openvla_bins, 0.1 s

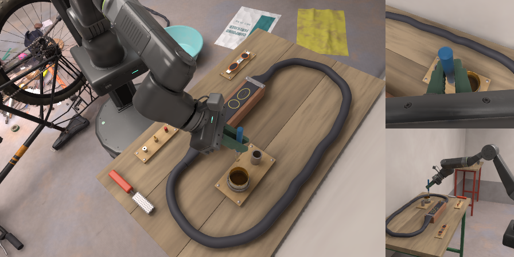R 113 35 559, 81 43 39, -21 84 -49, 12. Camera 1462, -11 -52 -84

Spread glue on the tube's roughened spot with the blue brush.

127 117 134 128 128 128 0
